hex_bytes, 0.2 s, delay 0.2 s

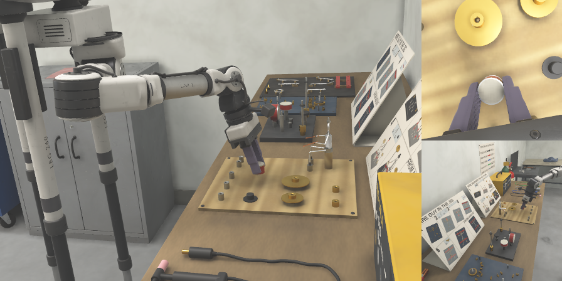R 79 476 1096, 28 95 -10, -36 0 -93, 29. Base. Camera 521, -3 34 94, 100 8 0

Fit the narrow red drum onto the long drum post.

8255C477E81B7F8781FFF800800800
